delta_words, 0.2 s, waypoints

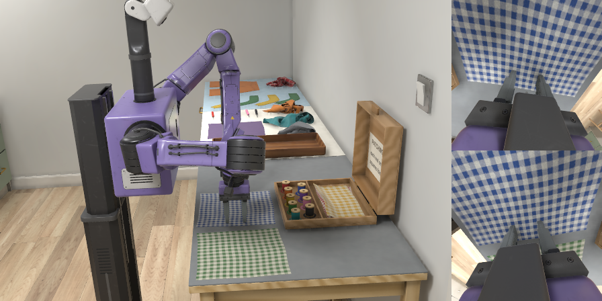R -7 749 1434, 0 100 0, 100 0 -1, 44. L -6 749 1624, 0 100 0, -100 0 1, 44. Base. Camera 762, -2 34 94, 100 5 0

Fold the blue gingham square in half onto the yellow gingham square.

R down 5 tipaway 0 L down 4 tipaway 0 B500500500
